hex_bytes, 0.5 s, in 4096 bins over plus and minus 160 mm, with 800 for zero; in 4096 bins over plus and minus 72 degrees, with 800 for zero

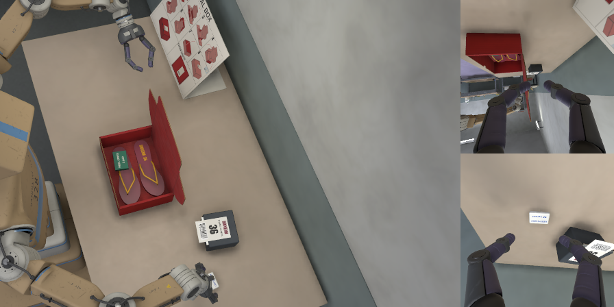R 249 1649 230, 34 93 16, -45 1 89, 76, tips 0 -46 146, 0 46 147. L -11 1520 952, 48 54 -69, 85 -10 51, 21, tips 0 19 146, 0 -19 147. Base. Camera 1760, 18 91 38, 98 -19 0

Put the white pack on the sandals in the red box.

840845C5E80680180D65B800800800800800800806808803800800800D43800800800800800800800800800
